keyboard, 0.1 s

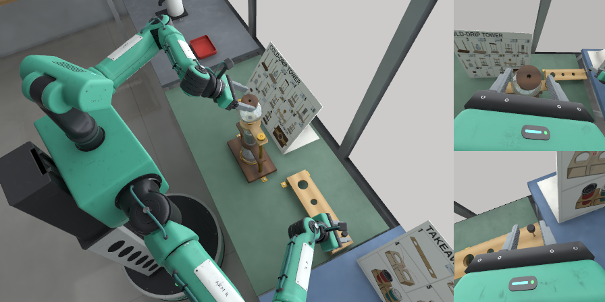R 309 1048 262, 74 65 15, 21 0 -98, 44. L 3 796 651, 73 66 18, 22 1 -97, 76. Base. Camera 1215, -7 87 49, 100 8 0

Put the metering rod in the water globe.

R> d3 f6 L> a12 r11 w11 q1
